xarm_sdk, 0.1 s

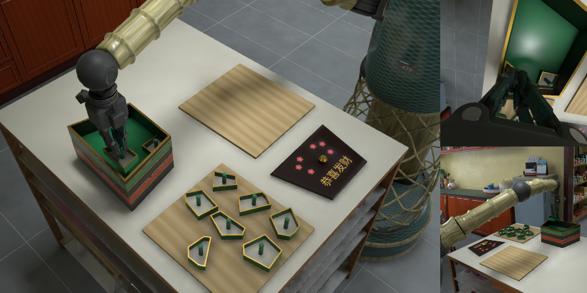R 967 -470 190, -1 0 -100, -99 17 1, 11. Base. Camera 1444 212 1049, -54 -40 -74, -60 80 0
arm.set_servo_cartesian([966.6, -469.6, 189.6, 179.7, 0.0, -99.8])
arm.set_gripper_position(81)
base.move(0.0, 0.0, 0.0)

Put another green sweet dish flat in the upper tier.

arm.set_servo_cartesian([966.6, -471.7, 188.1, 179.6, 0.0, -99.8])
arm.set_gripper_position(0)
base.move(0.1, 0.0, 0.0)
